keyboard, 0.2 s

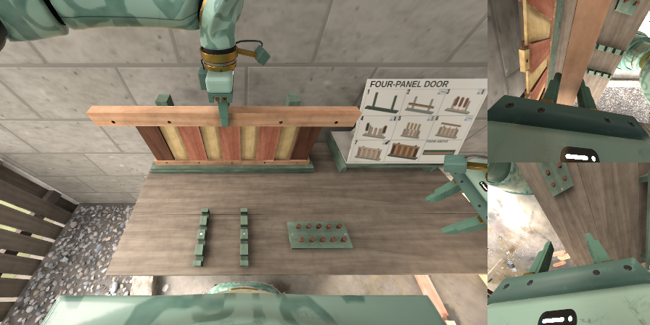R 437 356 141, 0 100 0, 20 0 98, 62. L -47 259 354, -1 100 0, 0 0 -100, 30. Base. Head 0 51. Camera 604, 0 78 62, 100 0 0

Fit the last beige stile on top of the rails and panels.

L> x10 B 14 1 0.0
